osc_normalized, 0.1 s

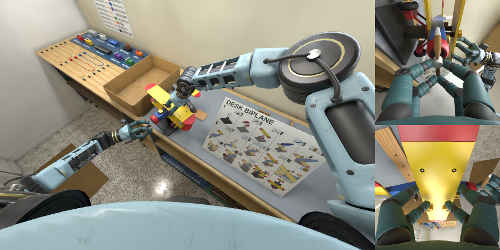R 544 98 199, 26 31 -91, -76 65 0, 69, tips 18 -41 131, 19 44 131, -19 23 130, -19 -23 130. L 455 229 129, 43 -90 -1, -1 -1 100, 12, tips 19 14 130, 19 -14 130, -19 -5 130, -19 5 130. Base. Head 5 57. Camera 124 8 692, 54 4 -84, 8 -100 0

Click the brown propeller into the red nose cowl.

[0.000, 0.000, 0.000, 0.000, 0.000, 0.000, 0.03, 0.000, -0.016, 0.001, 0.000, 0.025, 0.000, 0.000, 0.019, 0.000, 0.000, -0.024, 0.000, 0.000, 0.000, 0.000, 0.000, 0.000, 0.000, 1.00, 0.000, 0.000, 0.000, 0.000, 0.000, 0.000, 0.000, 0.000, 0.000, 0.000, 0.000, 0.000, 0.000, 0.000, 0.000, 0.000, 0.000]
